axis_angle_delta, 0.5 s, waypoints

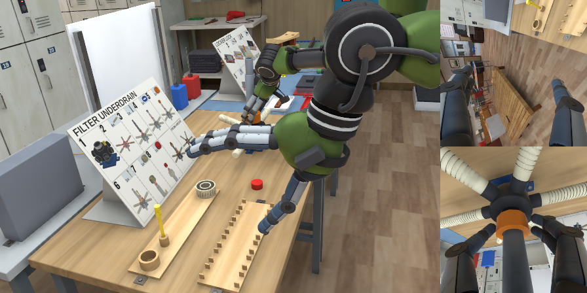R 444 -498 114, 44 -11 -89, 32 95 3, 58, tips 0 -38 146, 12 37 147, -12 37 147. L 355 224 316, 83 1 -56, -56 0 -83, 126, tips 0 75 145, 12 -74 147, -12 -74 147. Base. Camera 257 630 590, 24 -86 -45, -97 -22 -10

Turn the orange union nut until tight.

right position: 0.1 -0.5 0.3; rotation: -0.03 -0.04 1.00 41.7; gripper: 5.8; thumb: 0.0 0.0 0.0; index: 0.0 0.0 0.0; middle: 0.0 0.0 0.0
left position: 0.0 0.0 0.0; index: 0.0 0.0 0.0; middle: 0.0 0.0 0.0
base: 0.0 0.0 0.0
